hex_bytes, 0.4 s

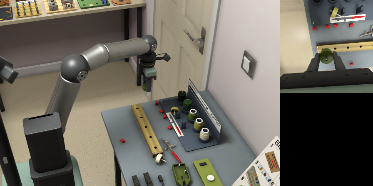R 40 1070 1352, 0 100 0, 30 0 -95, 36. Base. Camera 1241, 1 63 77, 100 -1 0

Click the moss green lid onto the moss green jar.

C49A77931800800800B62800800800
